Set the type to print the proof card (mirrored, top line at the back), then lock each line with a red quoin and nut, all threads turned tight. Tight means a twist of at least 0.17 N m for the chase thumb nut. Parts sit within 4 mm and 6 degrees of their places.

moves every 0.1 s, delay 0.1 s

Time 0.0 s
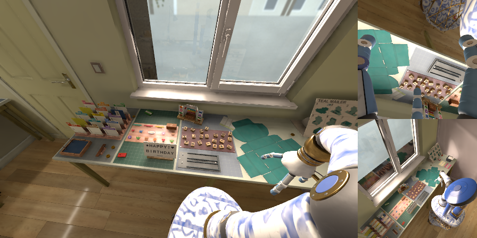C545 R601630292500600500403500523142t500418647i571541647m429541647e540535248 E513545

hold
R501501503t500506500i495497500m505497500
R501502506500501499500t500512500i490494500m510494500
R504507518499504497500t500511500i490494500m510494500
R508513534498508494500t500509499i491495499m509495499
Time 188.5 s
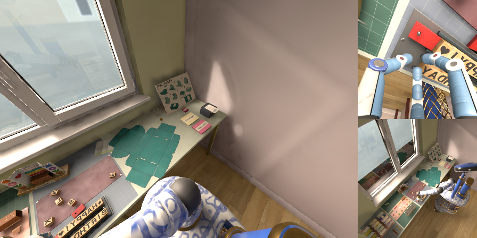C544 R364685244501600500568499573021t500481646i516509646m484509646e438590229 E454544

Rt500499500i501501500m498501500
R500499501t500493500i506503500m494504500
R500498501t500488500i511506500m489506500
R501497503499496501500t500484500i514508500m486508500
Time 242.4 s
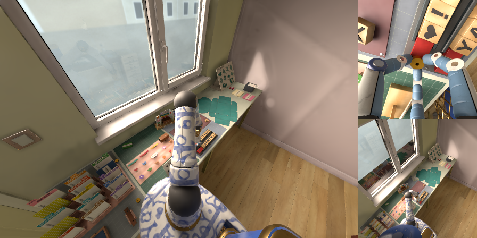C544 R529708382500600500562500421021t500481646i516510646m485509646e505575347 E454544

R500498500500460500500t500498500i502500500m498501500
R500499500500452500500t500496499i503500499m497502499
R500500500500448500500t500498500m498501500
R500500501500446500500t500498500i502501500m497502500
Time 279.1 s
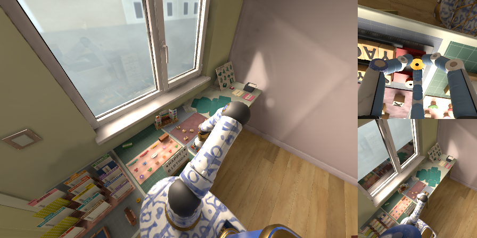C544 R538707372500600500408500460018t500483646i515509645m485509645e550576329 E454544

R499501499500556500500
R499501499500556501500
R499500499500557501500
R499501499499557500500e485497507
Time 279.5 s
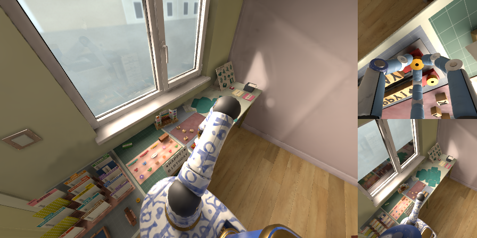C544 R538707372500600501409499542018t500483646i514509645m485509646e541573333 E454544

R498501499499556500500
R498501499500556501500
R498501499500556501500i487490492m514489491
R498501499500556500500
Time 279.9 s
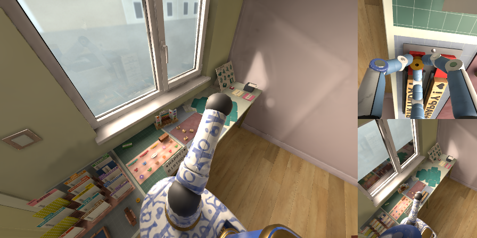C544 R538707372500600501472499596018t500483646i514509645m485509646e535571336 E454544

R498501499499556500500
R498501499500556501500
R497501499500556501500
R497501499500556500500
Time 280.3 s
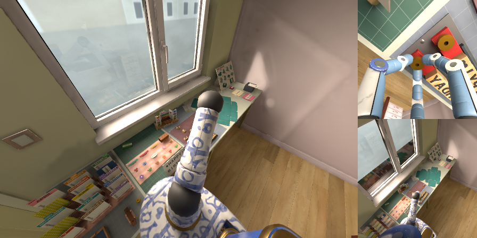C544 R539707372500600501553499585018t500483646i514509645m485509646e527570339 E454544

R497501499499556500500
R497501499499556501500
R497501499500556501500
R497501499500556500500
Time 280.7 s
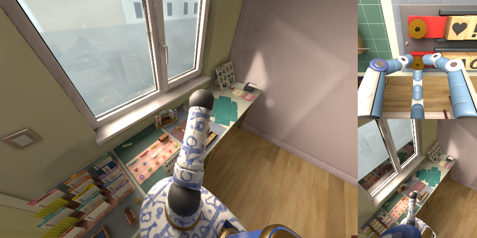C544 R539707372500600500599500517018t500484646i514510645m485510646e520571342 E454544

R497501499500556500500
R497501499499556501500
R497501499499551501500
R497502500499543500500
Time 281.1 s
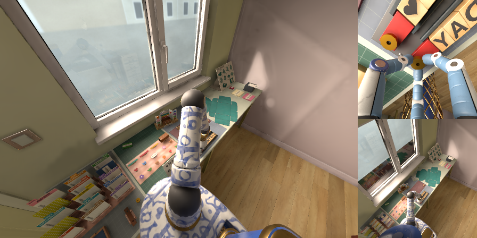C544 R539707372500600500578500438018t500484646i515509646m486510645e512572344 E454544

R497501499500531500500
R497501499500521500500e497501501
hold
R498501500499503501500
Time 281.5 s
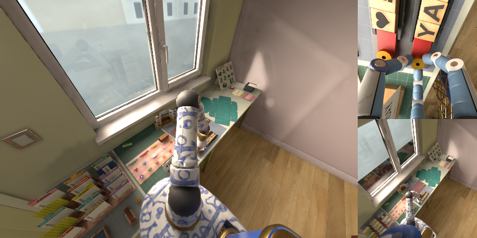C544 R539707372501600500546500411018t500484646i516509646m486510645e507573346 E454544

hold
hold
R498501499500497500500t500510496i488492494m509491495
R498501499500494500500t500503498i496497498m503497498
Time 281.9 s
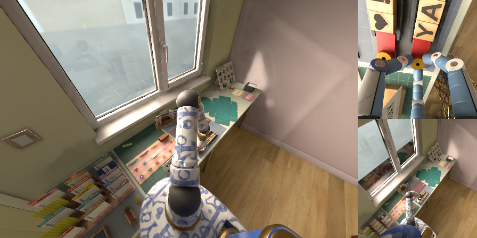C544 R539707372500600500544500410018t500484646i516509646m486510645e507574346 E454544

R499500499500488501500t500499500i501500500m499500500
R499499499500481501500i501500500m499501500
R500499499500470500500t500499500i501501500m499501500
R500499500500460500500t500498500i502501500m498502500
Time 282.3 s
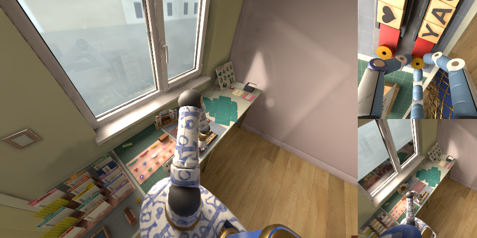C544 R539707372500600500563500422022t500481646i517511646m485510646e509573345 E454544

R500500500500452500500t500495500i504502500m495503500
R501500500500447500500t500494500i505502500m495502501
R500500500500446500500i503501500m496501501
R500499500500445500500m497500501
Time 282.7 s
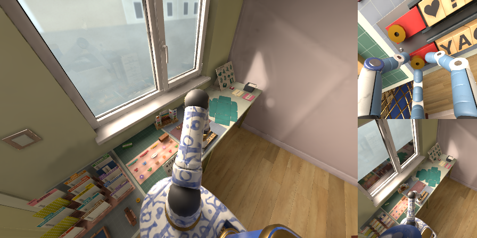C544 R539707372500600500599500484032t500476646i521512646m480513646e516571343 E454544

R500499500500445500500
R500500500500446500500
R500500500500446500500
R500500500500445500500
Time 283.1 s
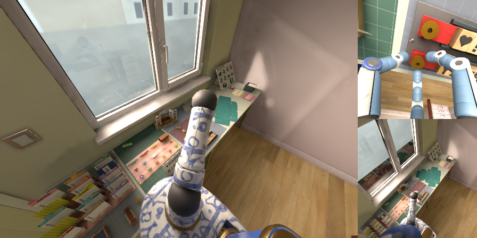C544 R539707372500600500579500562035t500474646i522512646m478512647e522570341 E454544

R500500500500445500500
R499500500500446500500
R499500500500446500500
R500500500500446500500
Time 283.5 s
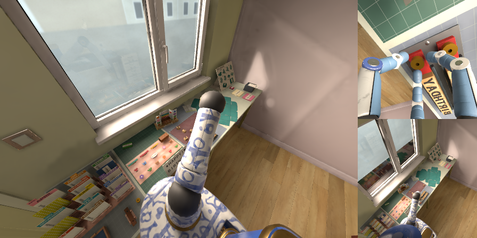C544 R539707372500600500508499600035t500474646i522512646m478512647e529570338 E454544

R500499500499446500500
R500499500499445500500
R500500500500445500500e521504492
R500500500500446500500
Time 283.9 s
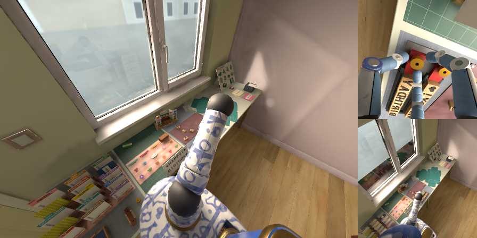C544 R539707372500600500432500573035t500474646i522512646m478512647e536571336 E454544

R500500500500446500500
R499500500500446500500
R500500500500445500500
R500500499500446500500
